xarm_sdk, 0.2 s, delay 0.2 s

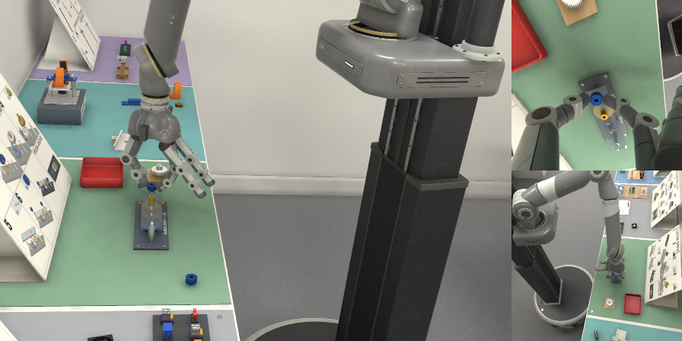R 479 -152 834, 0 0 -100, -83 55 0, 20, tips 0 -23 175, 30 124 158, 0 20 177, -30 123 158. Camera 749 1143 1502, -33 -84 -43, -94 33 10
arm.set_servo_cartesian([478.6, -151.9, 833.6, 179.9, 0.2, -123.5])
arm.set_gripper_position(109)
arm.move_thumb(0.0, -23.1, 175.2)
arm.move_index(30.3, 123.5, 158.1)
arm.move_middle(0.0, 19.7, 176.9)
arm.move_ring(-30.3, 123.1, 158.3)

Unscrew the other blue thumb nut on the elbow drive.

arm.set_servo_cartesian([478.4, -149.9, 833.4, 180.0, 0.0, -138.6])
arm.set_gripper_position(14)
arm.move_thumb(0.0, -16.2, 173.0)
arm.move_index(30.3, 119.3, 161.6)
arm.move_middle(0.0, 8.6, 173.6)
arm.move_ring(-30.3, 119.7, 161.4)
